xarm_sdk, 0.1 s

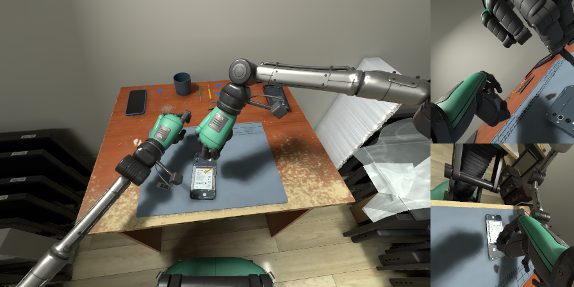R 428 -3 842, 12 4 -99, -79 61 -7, 0, tips 13 38 124, 21 48 122, 4 54 123, -9 33 67, -19 34 62. L 548 95 824, 73 -26 -63, -52 38 -76, 10, tips 17 -29 107, 18 -65 108, 6 -43 74, -10 -40 66, -21 -40 60. Base. Head 0 44. Camera 148 0 1258, 60 0 -80, 0 -100 0
right.set_servo_cartesian([427.8, -3.0, 842.4, -175.7, 6.0, -127.5])
right.set_gripper_position(0)
right.move_thumb(12.7, 38.2, 124.5)
right.move_index(20.6, 48.1, 122.5)
right.move_middle(4.1, 54.1, 122.7)
right.move_ring(-8.8, 32.6, 67.2)
right.move_little(-19.3, 34.1, 62.4)
left.set_servo_cartesian([548.3, 95.3, 824.4, -129.7, 8.3, -116.4])
left.set_gripper_position(92)
left.move_thumb(17.3, -28.9, 106.6)
left.move_index(17.8, -65.4, 108.1)
left.move_middle(5.9, -43.2, 73.9)
left.move_ring(-9.7, -39.9, 65.8)
left.move_little(-20.9, -39.5, 59.5)
base.move(0.0, 0.0, 0.0)
head.move(0.1, 43.9)

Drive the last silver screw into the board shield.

right.set_servo_cartesian([427.4, -2.3, 840.9, -176.1, 5.7, -135.6])
right.set_gripper_position(4)
right.move_thumb(11.0, 46.1, 121.7)
right.move_index(20.3, 46.6, 122.0)
right.move_middle(4.7, 49.0, 120.3)
right.move_ring(-9.0, 32.6, 66.8)
right.move_little(-18.3, 34.2, 62.6)
left.set_servo_cartesian([548.5, 95.4, 824.3, -129.8, 8.3, -116.4])
left.set_gripper_position(91)
left.move_thumb(17.3, -28.4, 106.8)
left.move_index(17.8, -64.7, 108.0)
left.move_middle(5.8, -43.3, 74.1)
left.move_ring(-9.7, -40.3, 65.1)
left.move_little(-20.7, -39.5, 59.7)
head.move(0.2, 43.9)
